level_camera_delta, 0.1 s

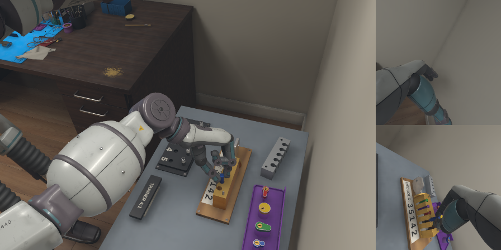R 46 702 522, 24 90 -35, 93 -10 36, 0, tips 21 44 153, 24 71 155, 9 55 79. L 45 346 1106, 67 57 -48, -49 -14 -86, 119, tips 21 13 152, 30 -130 154, 6 -130 154. Camera 1642, -4 71 71, 100 6 0

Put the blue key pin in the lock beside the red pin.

R500507500500500500500t502509498i502491497m500500499 L500500500500500500500
